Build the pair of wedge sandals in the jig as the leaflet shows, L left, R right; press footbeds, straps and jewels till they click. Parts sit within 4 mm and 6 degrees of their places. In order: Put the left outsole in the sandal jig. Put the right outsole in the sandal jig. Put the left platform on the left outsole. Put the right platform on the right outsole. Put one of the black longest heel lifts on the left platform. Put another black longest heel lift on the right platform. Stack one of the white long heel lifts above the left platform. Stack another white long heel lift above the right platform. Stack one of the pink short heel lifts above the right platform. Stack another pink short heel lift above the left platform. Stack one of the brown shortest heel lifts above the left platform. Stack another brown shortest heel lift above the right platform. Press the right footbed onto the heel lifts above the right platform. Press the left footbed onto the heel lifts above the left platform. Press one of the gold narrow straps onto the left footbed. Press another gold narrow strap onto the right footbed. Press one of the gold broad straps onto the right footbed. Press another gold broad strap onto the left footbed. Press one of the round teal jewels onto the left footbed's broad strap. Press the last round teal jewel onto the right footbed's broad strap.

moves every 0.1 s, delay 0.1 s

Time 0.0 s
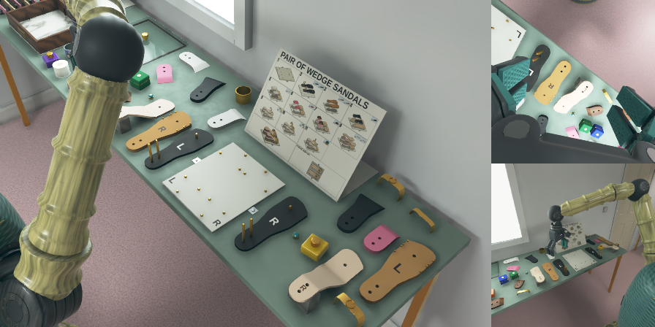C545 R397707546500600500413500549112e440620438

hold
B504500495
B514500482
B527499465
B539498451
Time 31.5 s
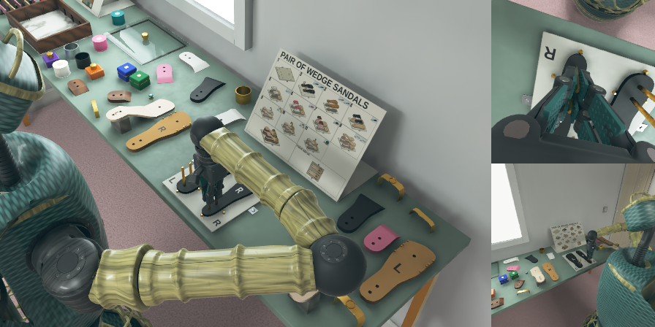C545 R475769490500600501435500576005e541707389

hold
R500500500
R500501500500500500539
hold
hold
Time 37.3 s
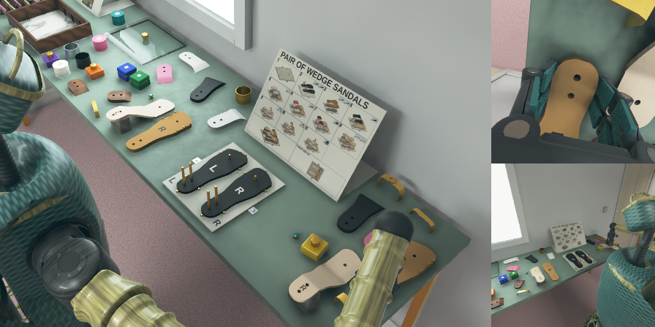C545 R579782424501600500438500578057e517726320

hold
hold
R499491500
R498482501
R495469503e501498501
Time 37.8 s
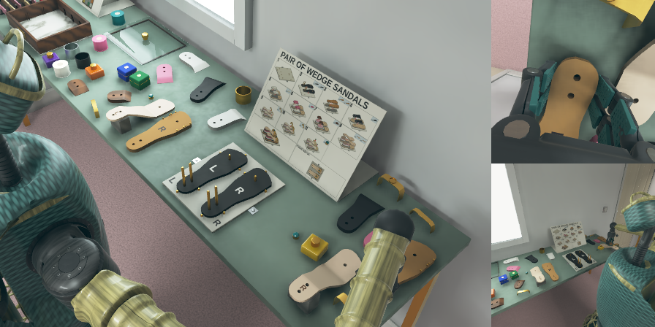C545 R579780424500600500438500578057e517726320

R490459507e503495505
R479457515e504493506
R467460524
R458469530
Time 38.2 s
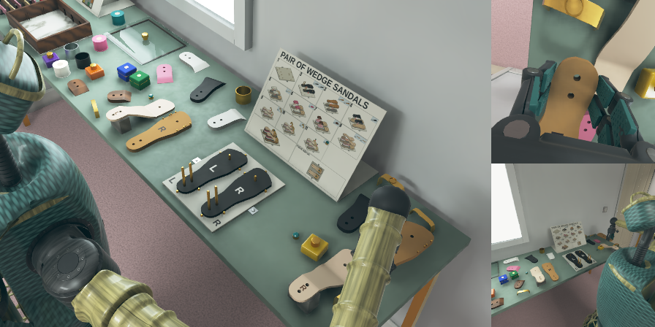C545 R570762430501600500438500578057e518723323

R454478533
R452486534
R451491534e511493519
R451494535e513495523
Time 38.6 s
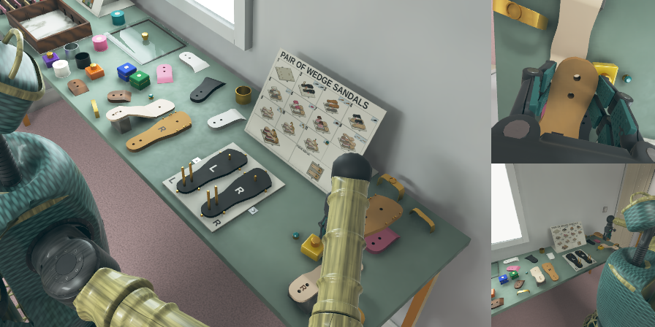C545 R553755443501600500438501578057e521720327

R450497536500499501500
R449499536
R450500536
R450500536e515490536
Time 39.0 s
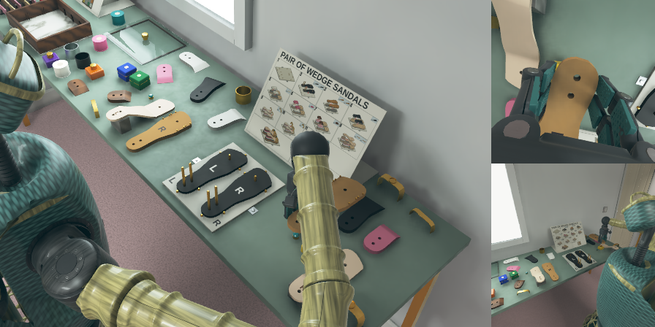C545 R529753460501600500437501578057e529714342

R449500536501499501500e514489538
R449501536e514489541
R450500536e513487547
R450500536e512486549
